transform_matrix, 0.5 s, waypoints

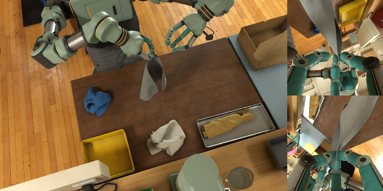R 483 133 1170, 11 60 -79, -97 -9 -21, 0, tips 0 -6 145, 8 7 146, -5 6 145. L 476 223 1183, 17 -78 -60, 98 21 0, 24, tips 0 20 147, 17 -9 147, -18 -10 147. Base. Camera 1003 17 1953, -42 5 -91, 27 96 -7
right matrix: 0.193 -0.975 0.113 0.483 -0.797 -0.089 0.598 0.133 -0.573 -0.206 -0.794 1.170; gripper: 0.000; thumb: 0.000 -0.006 0.145; index: 0.008 0.007 0.146; middle: -0.005 0.006 0.145
left matrix: -0.132 0.977 0.168 0.476 0.584 0.213 -0.783 0.223 -0.801 -0.005 -0.599 1.183; gripper: 0.024; thumb: 0.000 0.020 0.147; index: 0.017 -0.009 0.147; middle: -0.018 -0.010 0.147
base: 0.000 0.000 0.000

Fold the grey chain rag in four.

right thumb: 0.000 0.004 0.139; index: 0.003 0.001 0.142; middle: -0.002 0.001 0.143
left matrix: -0.132 0.977 0.168 0.476 0.584 0.214 -0.783 0.223 -0.801 -0.005 -0.599 1.183; gripper: 0.023; thumb: 0.000 0.020 0.146; index: 0.018 -0.010 0.147; middle: -0.017 -0.010 0.147
